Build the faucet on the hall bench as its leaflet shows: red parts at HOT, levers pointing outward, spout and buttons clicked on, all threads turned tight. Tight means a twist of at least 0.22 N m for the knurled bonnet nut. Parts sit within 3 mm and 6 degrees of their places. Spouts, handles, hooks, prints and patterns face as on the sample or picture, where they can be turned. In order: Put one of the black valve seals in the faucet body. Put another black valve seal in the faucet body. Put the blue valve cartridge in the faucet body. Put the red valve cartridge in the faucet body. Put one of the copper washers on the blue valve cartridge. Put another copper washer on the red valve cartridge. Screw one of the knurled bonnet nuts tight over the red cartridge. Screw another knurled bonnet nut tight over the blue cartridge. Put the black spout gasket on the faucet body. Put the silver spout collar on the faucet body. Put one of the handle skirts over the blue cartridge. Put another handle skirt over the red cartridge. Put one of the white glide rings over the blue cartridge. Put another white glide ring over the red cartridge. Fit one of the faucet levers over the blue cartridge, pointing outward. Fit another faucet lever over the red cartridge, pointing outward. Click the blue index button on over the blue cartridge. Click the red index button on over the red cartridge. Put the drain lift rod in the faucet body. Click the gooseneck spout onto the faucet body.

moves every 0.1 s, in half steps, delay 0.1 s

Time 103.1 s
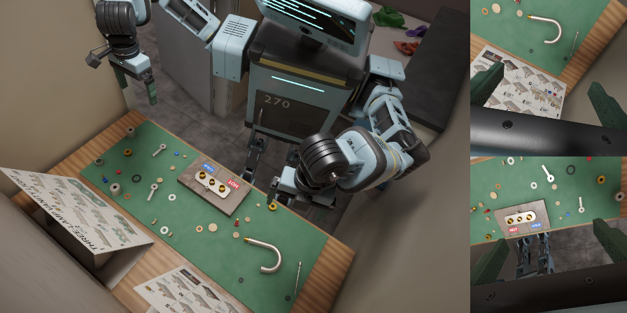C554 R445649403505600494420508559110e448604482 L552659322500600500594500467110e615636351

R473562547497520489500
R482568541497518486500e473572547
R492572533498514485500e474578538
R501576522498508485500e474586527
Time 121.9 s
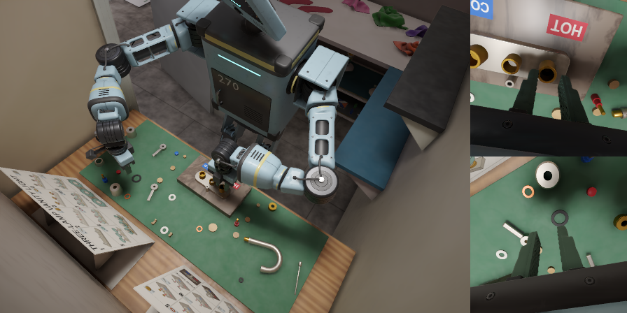C554 R419734393500600500434500575024e406671468 L511743384500600500582499442029e579676351

R408530512500498500500 L520510409
R408530512 L522516403
R420530512500498500500 L525520402
R437530511500498500500 L524520400
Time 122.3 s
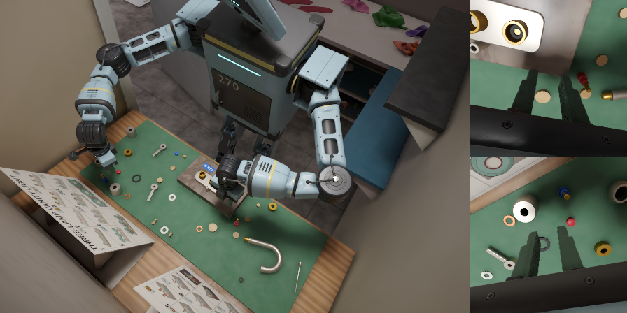C554 R399741396500600500432500574024e405673471 L516745364500600500582500442029e590674350

R464528506 L524518400e523490500
R486524501 L524518400
R497514498 L523518401
R500506500 L525520402
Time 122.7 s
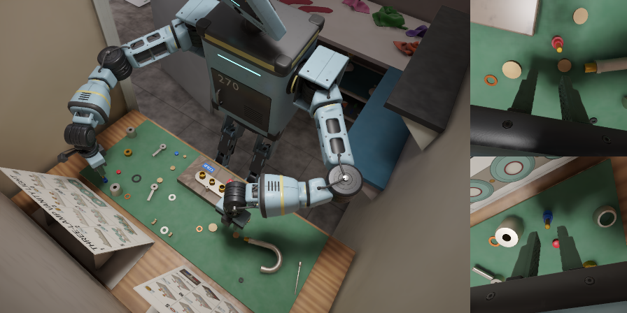C554 R392746397500600500432500573024e406676470 L521749342500600500582500442029e594673351

L523518401
L523518401
L522518403
L521518408500500500500
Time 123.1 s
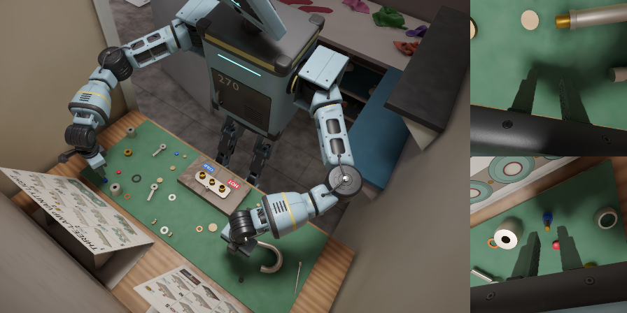C554 R392746397500600500432500573024e406676471 L526753321500600500582500442029e592674351

L518520422
L514522438
L509522463
L504520486e486504501
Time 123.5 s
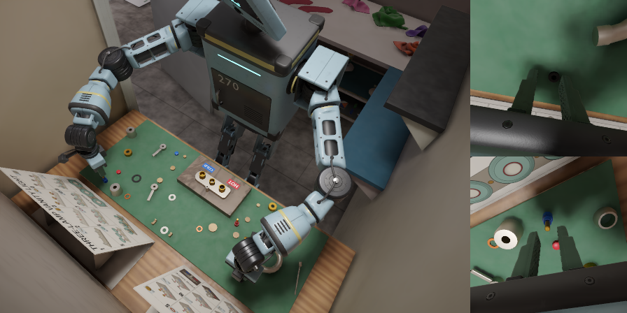C554 R392746397500600500432500573024e406676471 L530756306500600501582500442029e587677351

L501514498e494500499
hold
hold
hold
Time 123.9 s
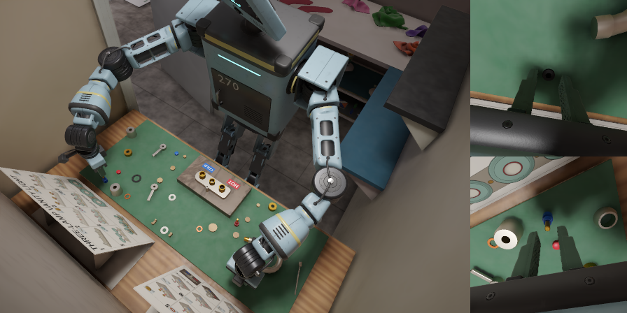C554 R392746397500600500432500573024e406676471 L530759305500600500582500442029e585677351

hold
L500500500
R500502500
R499502497
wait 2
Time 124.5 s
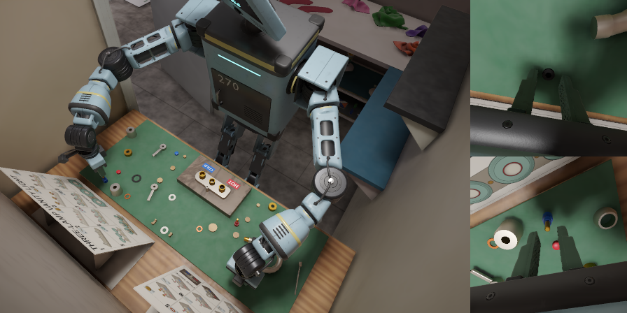C554 R392747396500600500432500573024e406676470 L530759305500600500582500442029e585677351

hold
R500516500 L500508500
R498532499 L500518500
R498548499e508516491 L500520500
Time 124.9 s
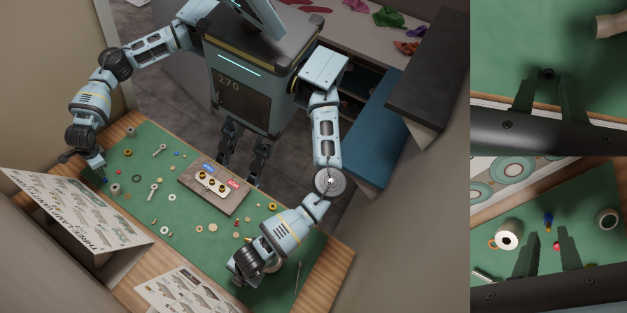C554 R392749396500600500432500573024e407677470 L530760305500600500582500442029e584678351

R498550499e509516489 L498514499
R500542500e510516492 L500508500
R500526500
R500514500
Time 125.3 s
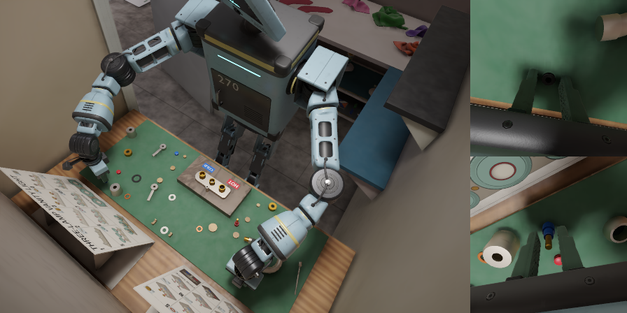C554 R392758396500600500432500573024e409680468 L530763304500600500582500442029e584679351

hold
R500500500
L498500499500500500481
hold
